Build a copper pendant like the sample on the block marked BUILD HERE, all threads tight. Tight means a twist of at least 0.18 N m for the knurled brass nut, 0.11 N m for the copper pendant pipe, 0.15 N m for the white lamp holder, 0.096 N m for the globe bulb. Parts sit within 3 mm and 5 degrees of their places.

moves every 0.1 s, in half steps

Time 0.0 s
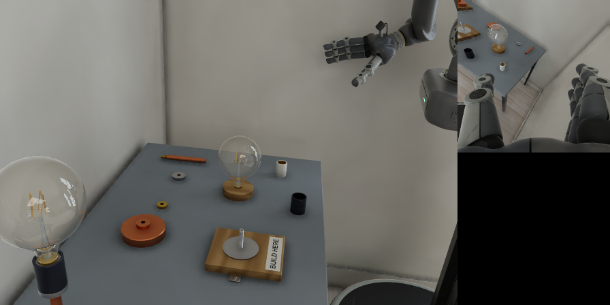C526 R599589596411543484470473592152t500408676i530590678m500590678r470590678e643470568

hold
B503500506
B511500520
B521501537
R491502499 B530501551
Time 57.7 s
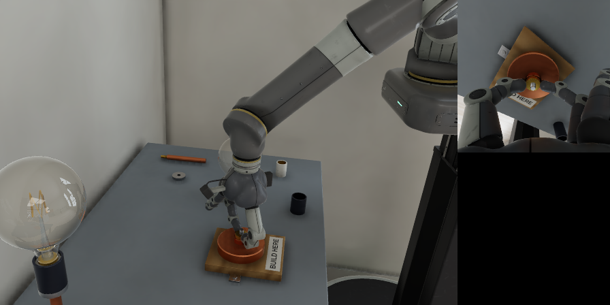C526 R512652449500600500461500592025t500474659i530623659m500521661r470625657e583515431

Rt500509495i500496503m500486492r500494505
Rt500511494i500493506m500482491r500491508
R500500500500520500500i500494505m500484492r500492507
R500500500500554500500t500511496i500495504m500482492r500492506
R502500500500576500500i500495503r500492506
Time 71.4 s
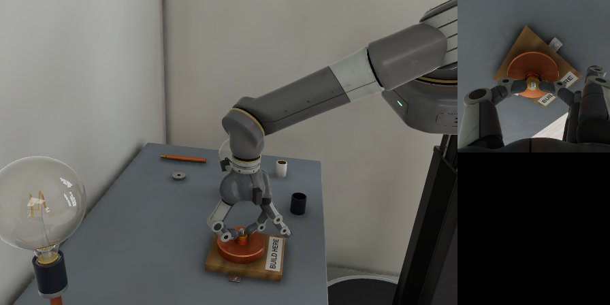C526 R513651448501600501591499541020t500476657i530608670m500519659r470602674e592530422

hold
hold
R500504500500508498500t500518491m500472483
R500506500500514498500
R502506500500518500500
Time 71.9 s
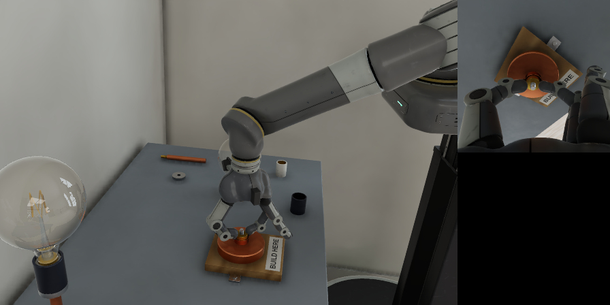C526 R513651448501600501594499535019t500477657i530608670m500519659r470602674e592531422

R502506500500522500500m500471482
R502506500500524498500
R502508500500524498500
R500508500500520500500
R502508502500518500500
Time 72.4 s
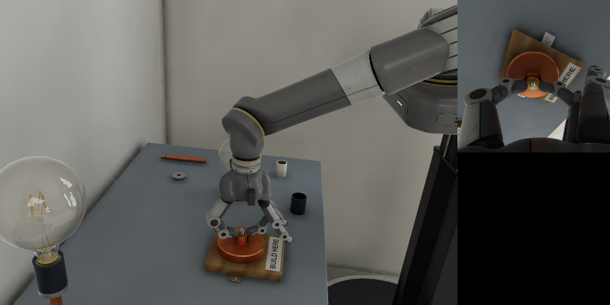C526 R513651448501600500598499518019t500477657i530608670m500518659r470602674e593532421

R502508500500514498500
R500508500500510498500
hold
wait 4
R502506500t500509496m500485493r500503498
R502504500500502500500t500501500m500499500r500501500
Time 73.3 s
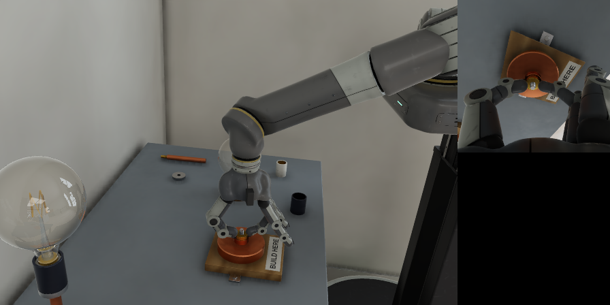C526 R513651448501600500599499514019t500476658i530608670m500518659r470601674e593532421

Rt500498500m500501500
R500502502t500497500m500503500r500501499
R500502502t500496500m500504500
R502500500t500492501i500505497m500509500r500507496
R502492498500502498500t500492500i500510492m500510500r500515490e506502497
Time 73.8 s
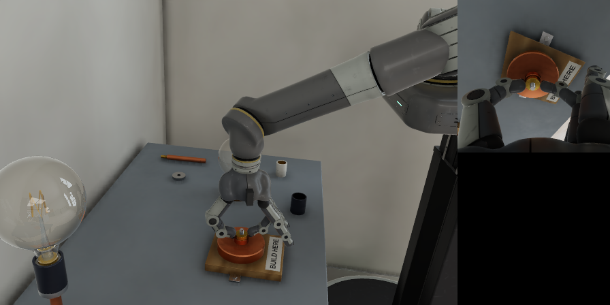C526 R513651448501600500599499513028t500472658i530609670m500523659r470603673e593532421

R500478500t500499500i500510492m500503500r500517488
R498454502500500500500i500508494m500500501r500514489
R496428504500496500500
R489414513500490500500i500512490r500506495
R476412526500486500500i500508493
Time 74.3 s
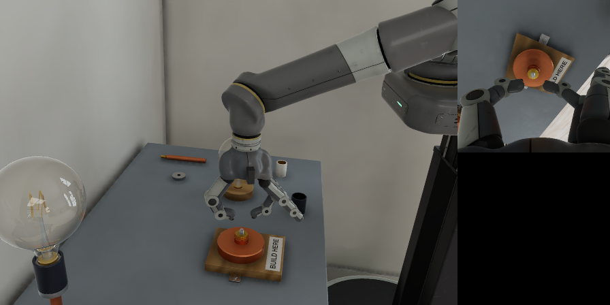C526 R512636449501600500599499516033t500471658i530619662m500527660r470622659e595523422

R462420542500480500500
R451430557500476500500i500502498r500501499
R448444569500474498500
R447454577500474498500
R445464581500472500500e442480547
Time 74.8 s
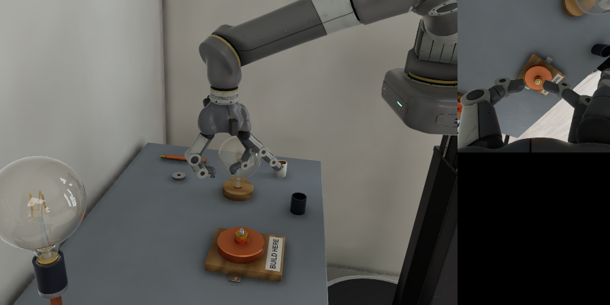C526 R499618465502600500592498538033t500471658i530624657m500527660r470625657e583510434

R445472585500472502500
R450480589500474502500
R452484591500474500500
R454490594500474500500
R456494594500474502500
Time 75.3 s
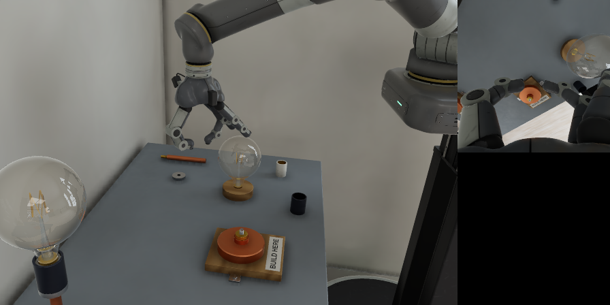C526 R485613490502600500579498561033t500471658i530624657m500527660r470625657e566506449

R460498596500474502500
R464504598500474502500
R467510599500474502500
R469514599500474502500
R473518599500474502500e458518570
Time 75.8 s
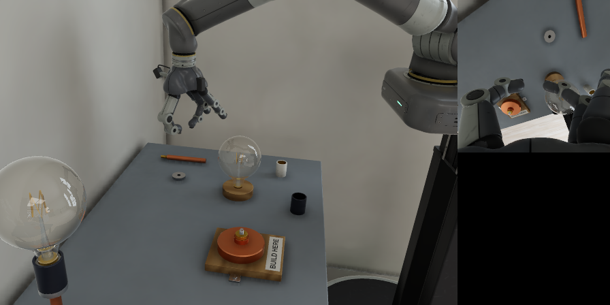C526 R474615516501600501561499579033t500471658i530624657m500527660r470625657e552508469

R477522600500474502500e460524570
R481528598500474502500
R483532598500474502500
R486538596500474500500
R490546593500474500500
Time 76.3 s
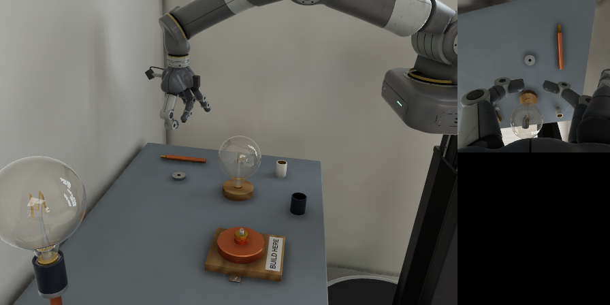C526 R468623544501600500538499592033t500471658i530624657m500527660r470625657e541515490

R494554589500474502500
R497560583500476502500
R500570570500480502500
R501576558500484502500
R502574540500490502500
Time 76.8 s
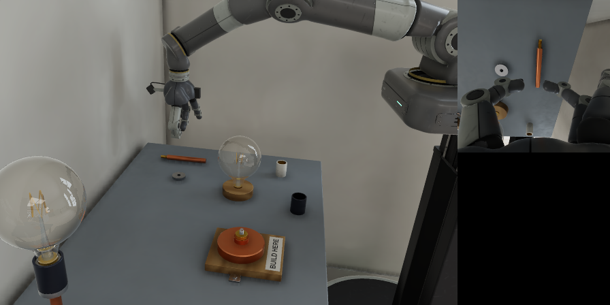C526 R467641565501600500517500599033t500471658i530624657m500527660r470625657e536528509

R502564520500496502500e494546519
R501548508
R500532502
R500516500
R500508500500500502500
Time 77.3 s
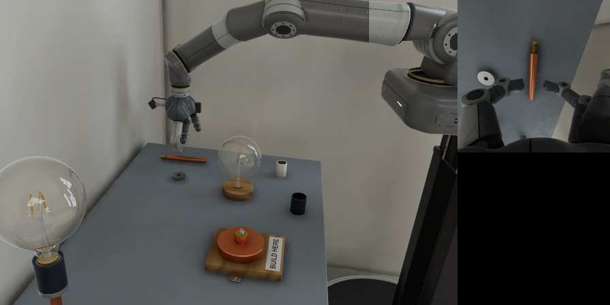C526 R467653568501600500515500599033t500471658i530624657m500527660r470625657e535537513

hold
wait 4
R500500498
hold
hold
hold
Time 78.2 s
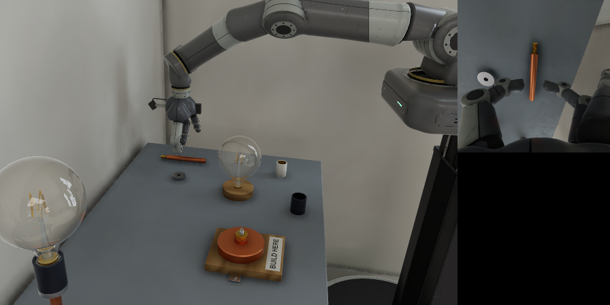C526 R467653568500600500515500599033t500471658i530624657m500527660r470625657e535537513

R502518500m500499499
R502534500t500502499i500498502m500496498r500498502
R500544502t500503500i500500499m500497500r500499500
R500540502t500501500i500499500m500498500
R502532500t500503499i500496503m500496499r500498502
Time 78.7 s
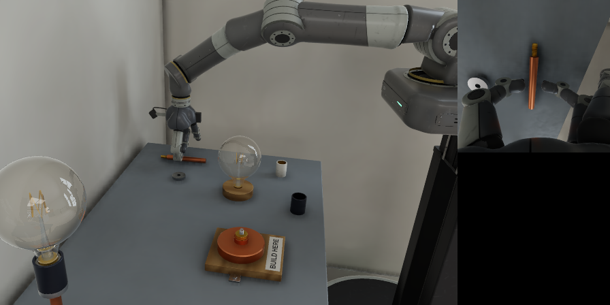C526 R467661568500600500515500599028t500473657i530623658m500524660r470621660e534543515

R500518500t500504500i500502499m500496500r500504497
R500508500m500496501
R500502500t500504501m500496501
Rt500503501m500496501
Rt500504500m500495500
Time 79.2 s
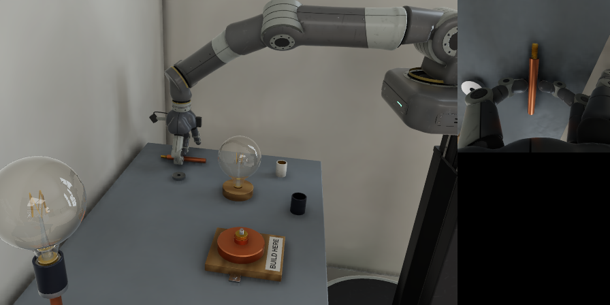C526 R467664568500600500515500599018t500477658i530625657m500518660r470622659e534545515

Rt500504500m500495500
Rt500504500m500495500
R500500500t500504500m500495500
Rt500500499m500498499
R500498500t500502497i500497503m500494496r500499500
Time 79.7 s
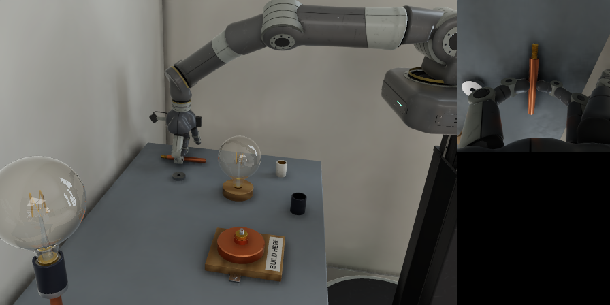C526 R467664568500600500515500599010t500481659i530625657m500514661r470622659e534544515

R500488500t500505496i500493506m500490493r500495504
R500472500t500506496i500491508m500490494r500492506
R500444500498498502500t500507497i500492506m500489495r500494505
R502420498494494503500i500492506r500496503
R505402490489490507500t500508497i500492506r500498501e510418495
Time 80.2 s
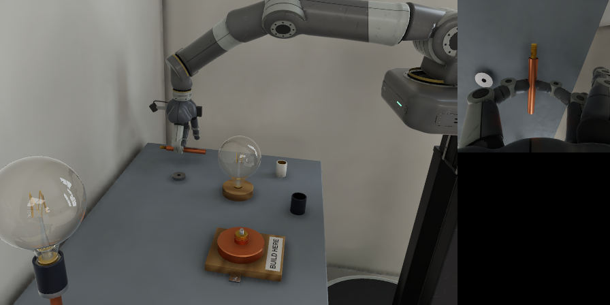C526 R467653568498600498513502599009t500481658i530614666m500512660r470611668e535535514

R511398483483486512500t500508496i500492505m500489494
R513398471479482516500i500494504r500498501
R519406462476478518500m500488493r500495503
R522414450476476520500i500495503r500494503
R525420440476476522500i500496502r500495503
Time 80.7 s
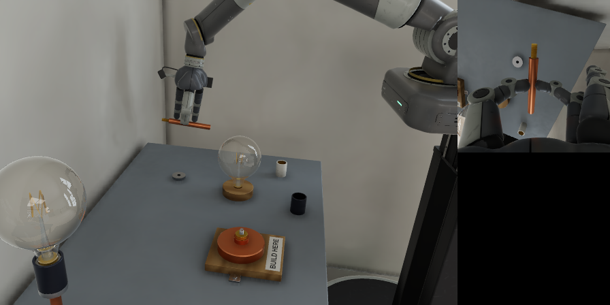C526 R471626558484596478493521598008t500481658i530605672m500513660r470605672e543507516

R526428429476478522500r500496502
R529436425476478524500i500498501r500496502
R531446421476478526500i500497501e545436514
R533454415478478526500r500497501
R534462411478480528500i500497501r500497501
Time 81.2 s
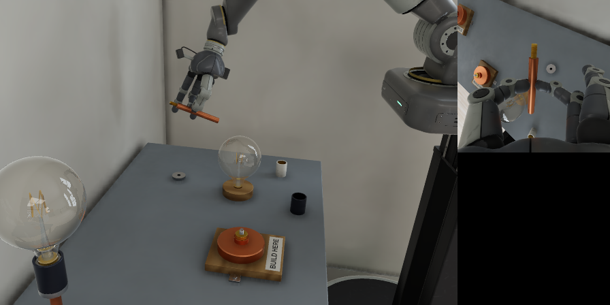C526 R479610537469584455467535587008t500481658i530600674m500513660r470599675e556486520

R534468411479480530500i500496502r500497501
R536474408481480530500i500496502r500497501
R534478405481482530500
R534484403481484532500
R536490404481484534500
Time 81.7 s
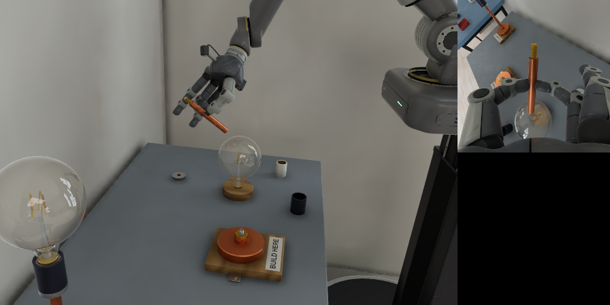C526 R489602511457563435442536573008t500481658i530595676m500513660r470595676e565477524

R538496404481486534500
R536502404483488534500e485518515
R536508402483488536500e475530516
R536512402483488536500e466544521
R536516404483492536500
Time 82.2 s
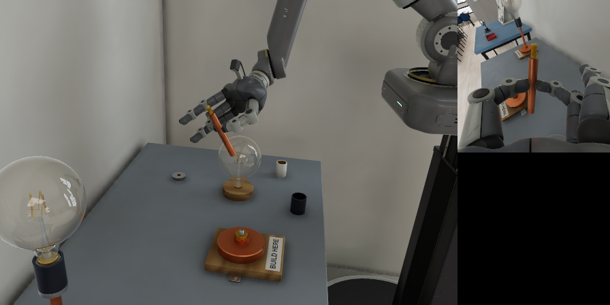C526 R499602484449536422424523560008t500481658i530595676m500513660r470595676e561483529

R534522405483494536500
R534530405483494536500
R534536407485494535500
R532546413487496531500
R529554419490498525500
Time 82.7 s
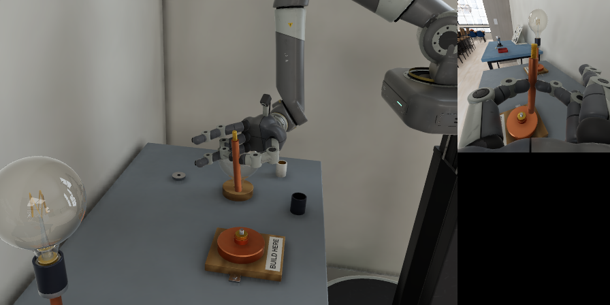C526 R508610458446508416416505554008t500481658i530595676m500513660r470595676e546508535

R523560438493500515500
R515560461497500506500
R508548481498500504500
R503532494
R502518498
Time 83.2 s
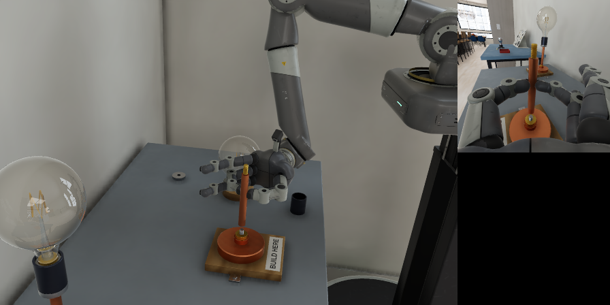C526 R512624448445500416416499555008t500481658i530595676m500513660r470595676e539530536

R502508500
hold
hold
R500500500
hold
hold
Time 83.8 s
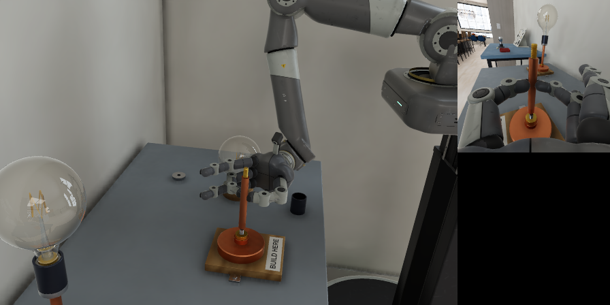C526 R512625448446500416416500554008t500481658i530595676m500513660r470595676e539531535

R500504504498500500500
R501506506496500500500
R500508504
R500510502
R500510500
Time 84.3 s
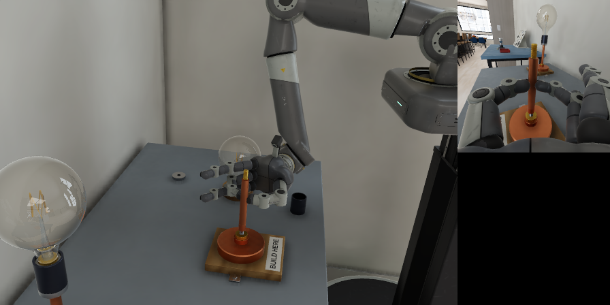C526 R512627449446499416416500554008t500481658i530595676m500513660r470595676e539534537

R500508500
R500508500
R500508500
R500506500
R502504500
hold
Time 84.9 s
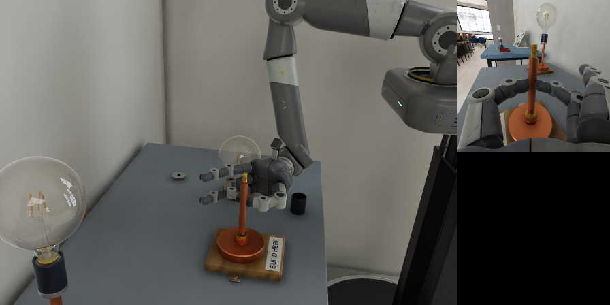C526 R512629449445498416416500555008t500481658i530595676m500513660r470595676e539536537

hold
R500500500
hold
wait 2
R502502500t500504498m500492496
R502504500500500502500t500501500m500499500
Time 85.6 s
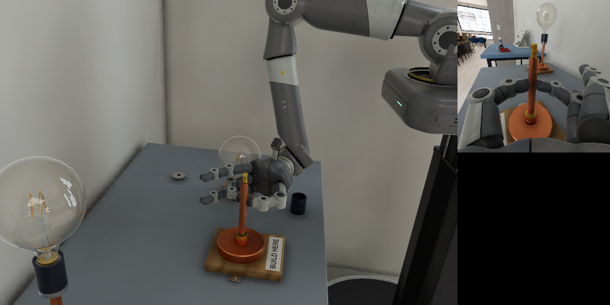C526 R512629449445498416416500555008t500481658i530595676m500513660r470595676e539536537

Rt500499500m500501500
R502504498500500498500t500497500m500503500
Rt500495500m500504500
R500500500502500500500t500493500i500505497m500508500r500505497
R500498500506500497500t500491500i500517491m500513499r500516492
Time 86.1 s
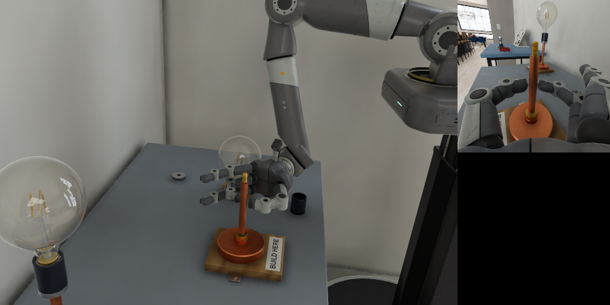C526 R512629449445500416416500555020t500476658i530598675m500519661r470597675e539536536

R500496500509500493500t500494500i500522487m500510499r500517491
R500492500521500486500i500517489m500505500r500519488
R500490498532498479500i500510492m500501500r500515489
R500490498538500475500i500508493r500511491e522370434
R500488498542500472500i500506494r500506495e538368428
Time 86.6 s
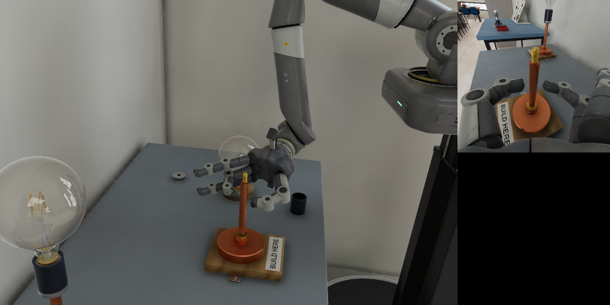C526 R512628449448530420416501554033t500471658i530621660m500527660r470622659e541514525

R500488500542494474500r500503497
R500488498542486474500i500503498
R498488496540476478500
R496488498539466483500
R492492503537462487500
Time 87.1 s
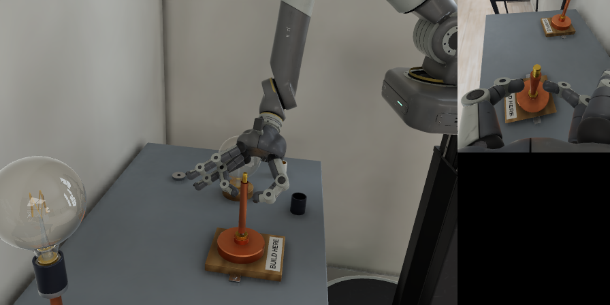C526 R512626448473565429407500536033t500471658i530625657m500527660r470624657e554487509

R492494501533460489500e530468451
R494494499534460493500e526478431
R495492494534458495500
R495492494536456497500
R498494496540450498500
